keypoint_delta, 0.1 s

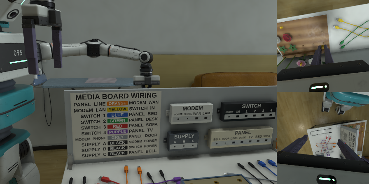R -268 86 666, 0 100 0, 13 0 99, 128. L 49 348 1127, 3 99 -15, 98 0 18, 13. Base. Camera 538, 0 23 97, 100 -2 0

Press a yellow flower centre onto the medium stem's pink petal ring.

R500499500 L508468462486500497511500501 B500500500
